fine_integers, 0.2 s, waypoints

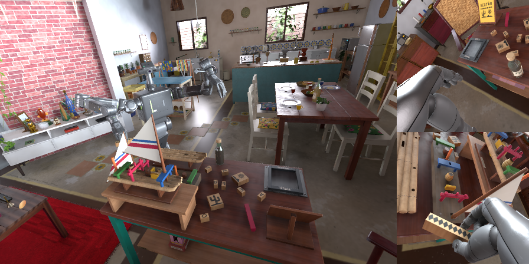R 343 -411 1151, -7 5 -100, 100 -3 -7, 6, tips 15 31 124, 16 59 125, 6 45 63, -11 43 56, -22 42 51. L 567 207 1343, 0 0 -100, -100 0 0, 96, tips 15 12 123, 21 -106 124, 4 -106 125, -13 -107 122, -28 -104 102. Base. Camera 1506 -677 1710, -72 53 -45, 63 77 -10
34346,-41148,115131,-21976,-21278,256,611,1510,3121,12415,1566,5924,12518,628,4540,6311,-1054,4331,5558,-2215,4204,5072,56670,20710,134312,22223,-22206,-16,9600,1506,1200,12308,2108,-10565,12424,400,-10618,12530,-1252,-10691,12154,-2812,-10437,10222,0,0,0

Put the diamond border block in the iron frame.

35025,-35411,117449,-23500,-19419,47,0,1600,4398,12046,1734,4738,12128,617,4463,6355,-1022,4273,5569,-2141,4124,5052,56701,20655,134309,22215,-22202,-12,9600,1506,1200,12308,2108,-10565,12424,400,-10618,12530,-1252,-10691,12154,-2812,-10437,10222,8,4,0
